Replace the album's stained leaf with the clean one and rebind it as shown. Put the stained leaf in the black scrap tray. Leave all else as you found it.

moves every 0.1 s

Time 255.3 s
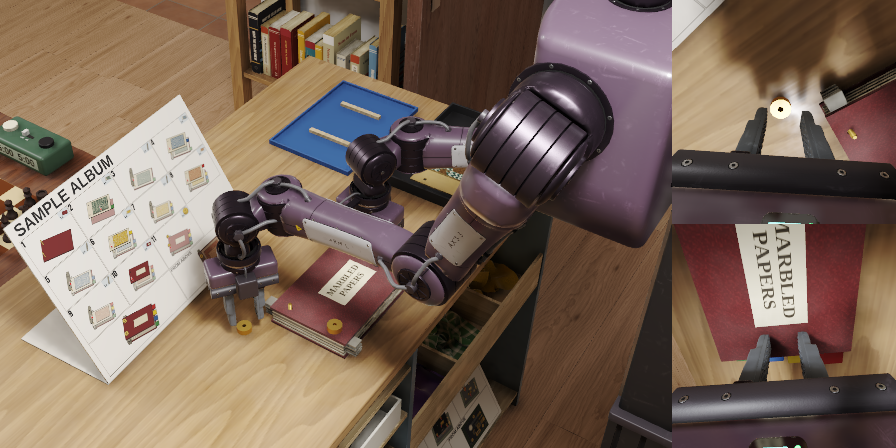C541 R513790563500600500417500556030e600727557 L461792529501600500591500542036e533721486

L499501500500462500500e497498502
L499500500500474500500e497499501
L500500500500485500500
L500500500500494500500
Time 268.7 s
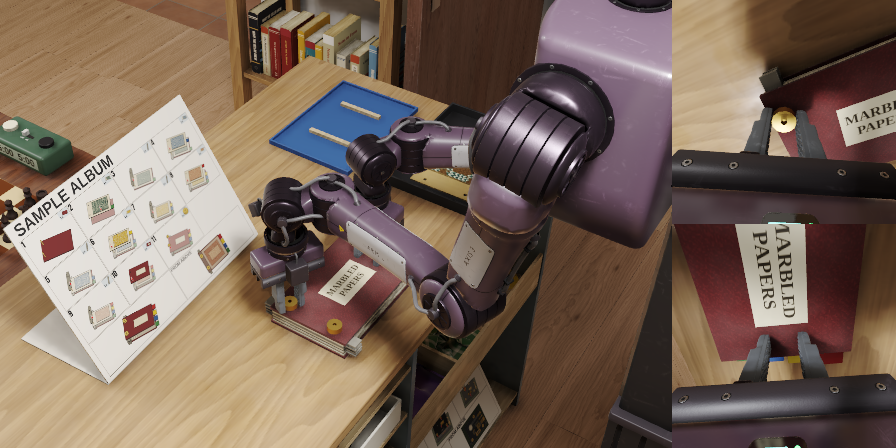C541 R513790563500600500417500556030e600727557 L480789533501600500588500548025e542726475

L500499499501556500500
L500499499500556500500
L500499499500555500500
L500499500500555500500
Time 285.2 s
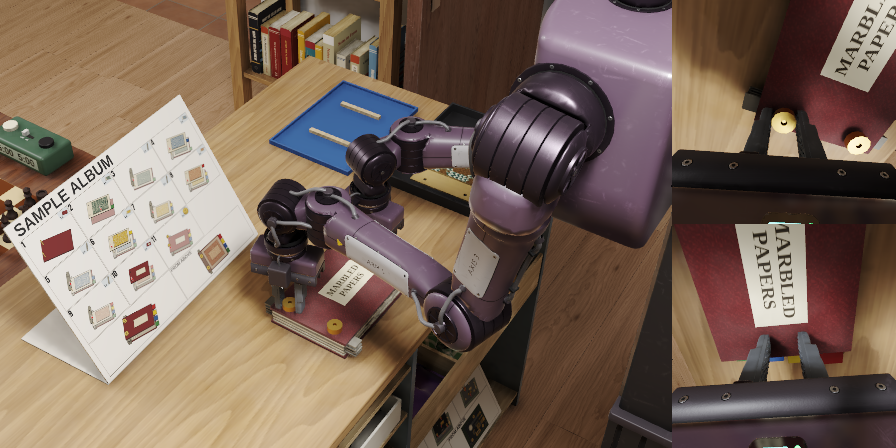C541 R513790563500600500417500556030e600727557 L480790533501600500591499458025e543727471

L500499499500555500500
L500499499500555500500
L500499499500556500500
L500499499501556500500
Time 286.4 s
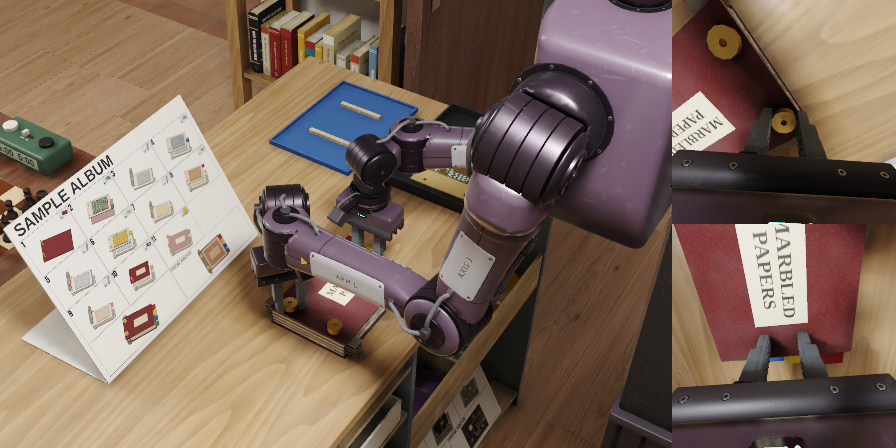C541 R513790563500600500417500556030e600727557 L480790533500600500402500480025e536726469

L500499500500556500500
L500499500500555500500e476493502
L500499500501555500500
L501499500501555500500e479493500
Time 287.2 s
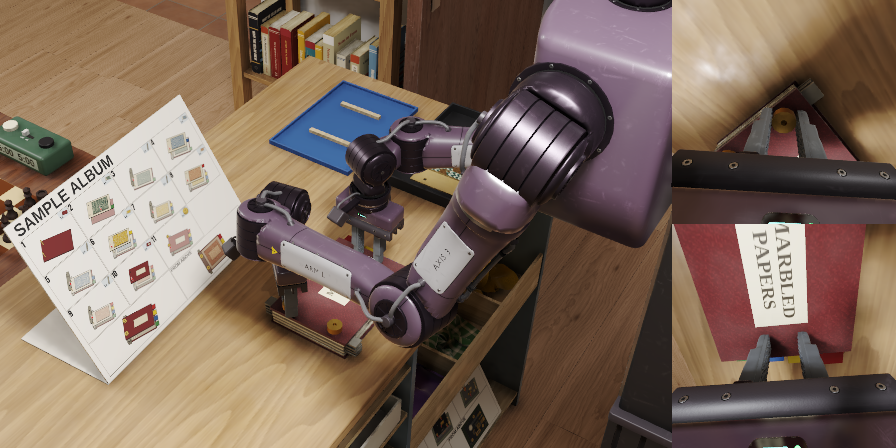C541 R513790563500600500417500556030e600727557 L480790533501600499480501598025e525723469

L501499500501555500500e500500501
L501499500501555500500e499500500
L501499499500555500500e496499500
L501499499500551500500e496499501
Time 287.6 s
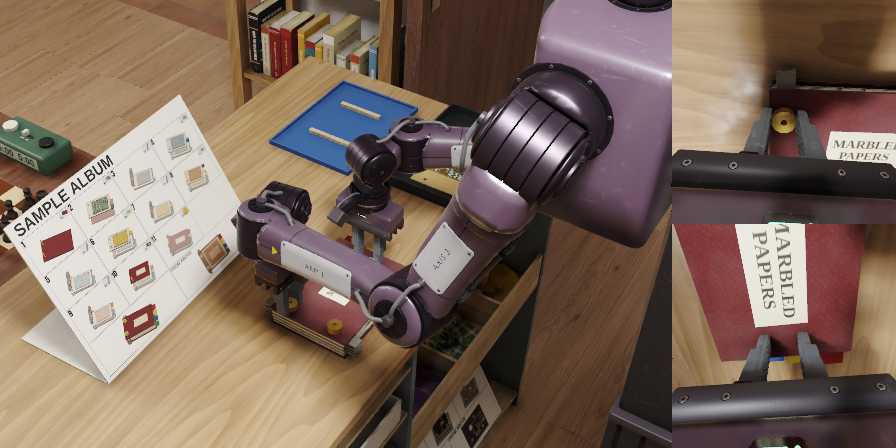C541 R513790563500600500417500556030e600727557 L480790533501600499566500575026e525723468

L501499499500532500500
hold
hold
L500499500500500500511
hold
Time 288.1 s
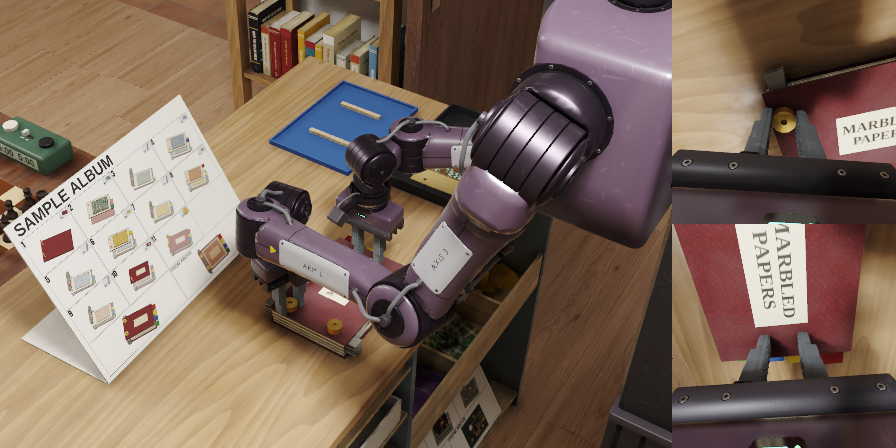C541 R513790563500600500417500556030e600727557 L480790533501600499579500561025e524722468

hold
hold
R502501500500500500540 L501498500e503500502
R502496500500500500540 L501491500e510502507
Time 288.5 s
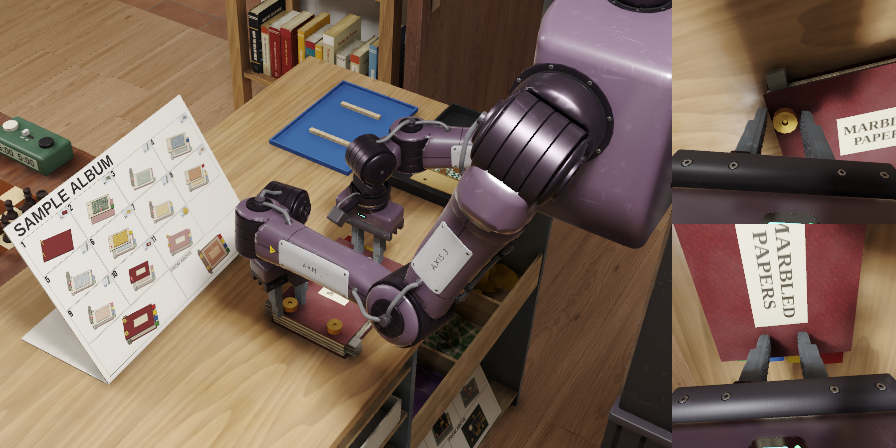C541 R513790563500600500417500556030e600727557 L479790533501600500579500561036e525723469

R504489501500500500540 L503484500500498500540e518504512
R508486504500500500540 L508481497500488500540e531507514
R515487508500500500540 L514481492500476500540e541509509
R523490514500500500540 L520483487500465501540e543508500
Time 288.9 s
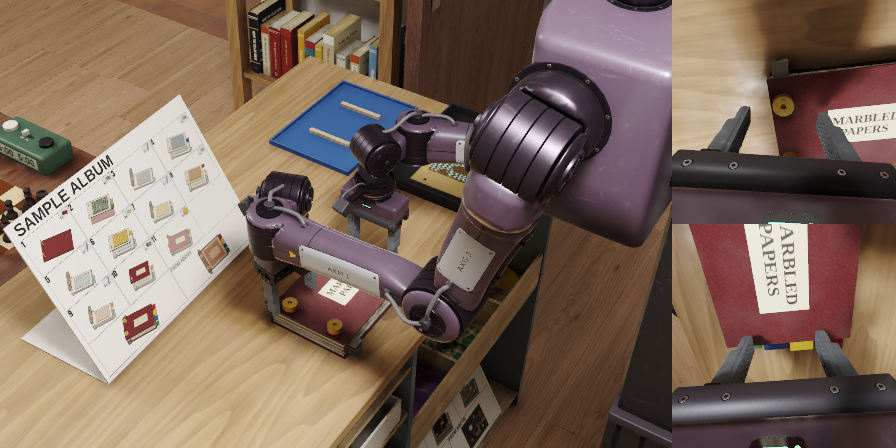C541 R516786565500600500417500556074e603727554 L482783531501600500567499575079e539726474

R529493518500500500536 L523485484499457501531e539506493
R533495520 L524487483499454500500
R533496521 L524488484499454500500
R529496519 L521489486499458500500
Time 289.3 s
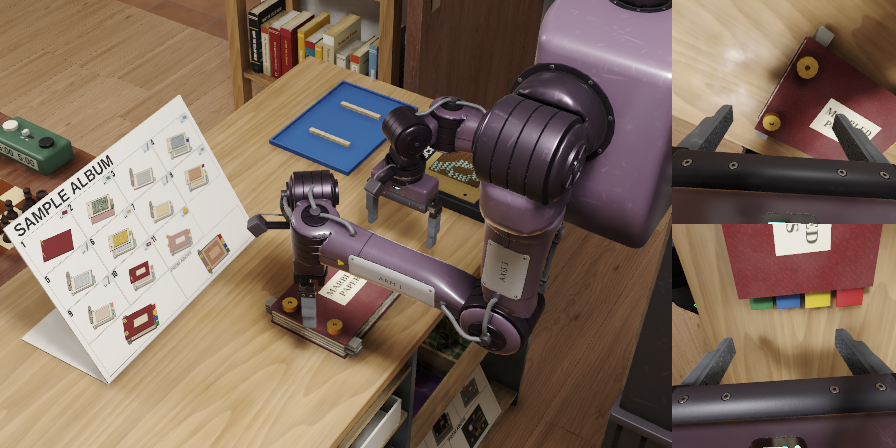C541 R528783573500600500417500556110e612728548 L491777525501600500514500599110e556728469

R524496516 L518490488500465500500
R518497511 L513493491500475500500
R512499506 L509496494500484500500
R506499503 L504498497500492500500
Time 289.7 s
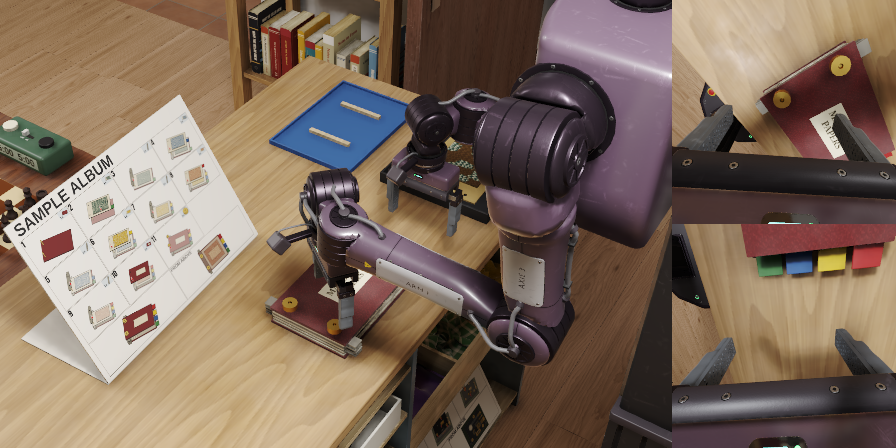C541 R537782579500600500417500556110e615728545 L498773521500600500466500594110e563727465

L501499499
hold
hold
hold
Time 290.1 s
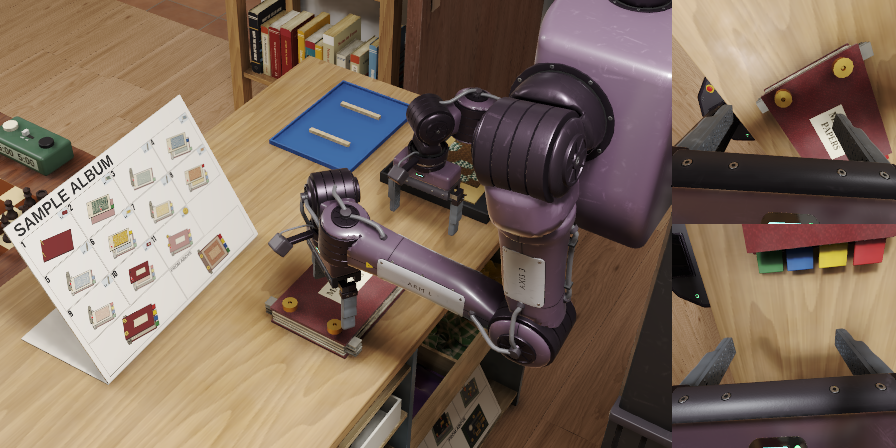C541 R538782580500600500417500556110e616728544 L498773520501600500462500593110e563727465

hold
hold
hold
hold
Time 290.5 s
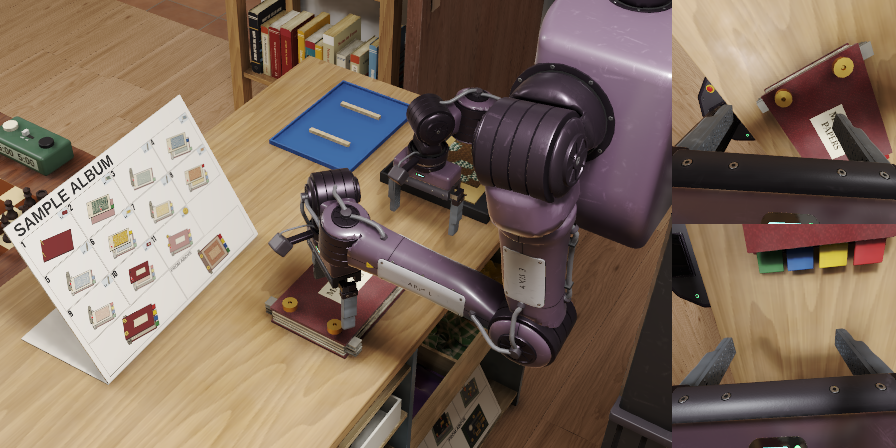C541 R538782580500600500417500556110e616728544 L498773520501600500463500593110e563727465

hold
hold
hold
hold
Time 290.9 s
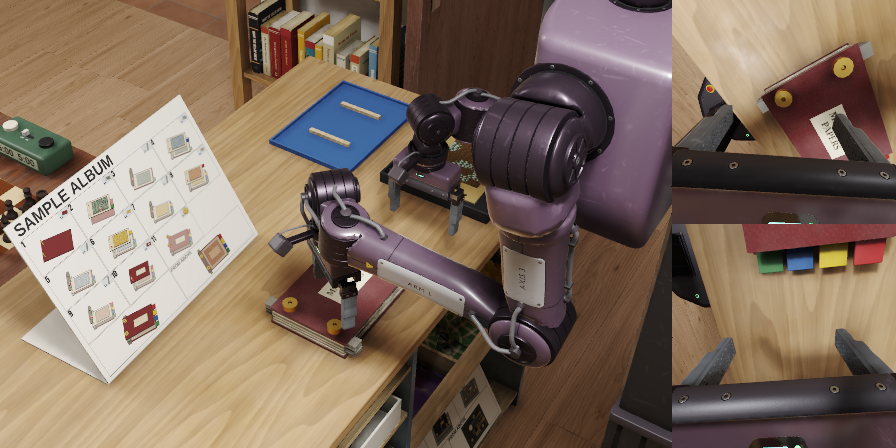C541 R538782580500600500417500556110e616728544 L498773520501600500463500593110e563727465

done
